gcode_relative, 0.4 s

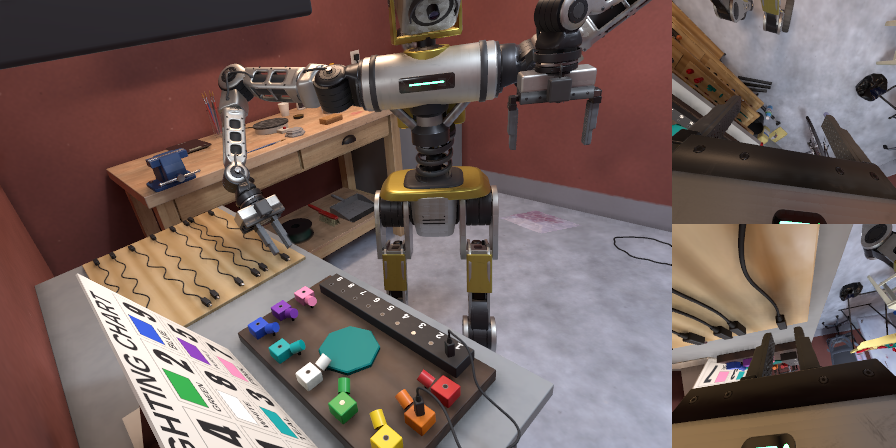R 276 -353 43, 39 56 -73, -82 57 0, 28. L 262 219 260, 0 0 -100, 0 100 0, 110. Base. Camera 1038 44 524, -84 -27 -47, -23 96 -15

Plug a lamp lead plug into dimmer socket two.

T1 G91 G1 X0.1 Y0.3 Z-15.5 A1.0 B-0.2 C-0.6 S27.8
